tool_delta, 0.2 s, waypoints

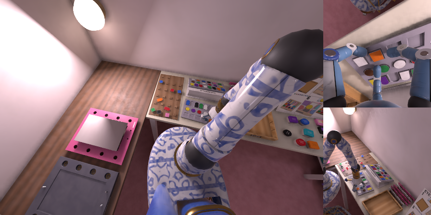R 315 704 294, 1 100 0, -33 0 94, 43, tips 0 -30 133, 25 15 133, -25 15 133. Base. Camera 720, 0 87 49, 100 0 0

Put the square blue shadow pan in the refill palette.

R502504491500501499503t500499500i501501500m499501500 B500500500
